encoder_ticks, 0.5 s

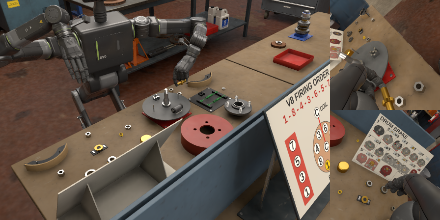R joints 130 64 -82 120 91 -96 57, 417 -259 1113, 0 0 -100, 100 -3 0, 96, tips 15 -12 123, 21 106 124, 4 106 125, -13 107 122, -28 104 102. L joints 83 71 -71 114 111 -69 -42, 409 235 900, 1 1 -100, -15 99 1, 35, tips 15 -13 124, 15 -80 125, 6 -45 63, -10 -42 56, -22 -41 51. Torso joints 210. Base. Camera 1436 -537 1639, -68 44 -58, 56 83 -3
3530,2776,1120,3409,3079,955,2693,96,15,-12,123,21,106,124,4,106,125,-13,107,122,-28,104,102,2992,2851,1241,3342,3316,1267,1568,35,15,-13,124,15,-80,125,6,-45,63,-10,-42,56,-22,-41,51,210,0,0,2048

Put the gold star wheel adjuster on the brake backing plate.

3528,2776,1119,3410,3078,957,2693,96,15,-12,123,21,106,124,4,106,125,-13,107,122,-28,104,102,3049,2674,1213,3391,3212,1301,1812,19,16,-27,122,16,-64,123,6,-45,63,-11,-44,55,-22,-42,51,211,0,0,2048
